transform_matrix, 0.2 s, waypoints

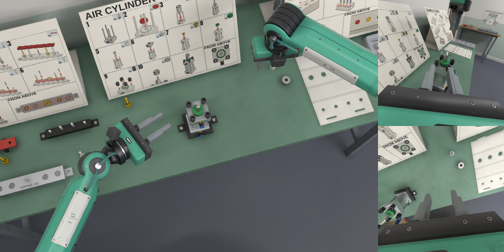R 745 -179 211, 0 0 -100, -16 -99 0, 42. L 680 132 176, 36 -91 -19, -93 -36 -1, 26. Camera 291 169 1373, 29 -8 -95, -28 -96 0
right matrix: 0.987 -0.162 0.002 0.745 -0.162 -0.987 0.005 -0.179 0.001 -0.005 -1.000 0.211; gripper: 0.042
left matrix: 0.058 -0.933 0.355 0.680 -0.186 -0.360 -0.914 0.132 0.981 -0.013 -0.195 0.176; gripper: 0.026

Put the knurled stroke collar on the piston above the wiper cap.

right matrix: 0.961 0.276 0.003 0.749 0.276 -0.961 0.005 -0.214 0.004 -0.004 -1.000 0.174
left matrix: 0.031 -0.958 0.286 0.679 -0.144 -0.287 -0.947 0.122 0.989 -0.012 -0.147 0.174
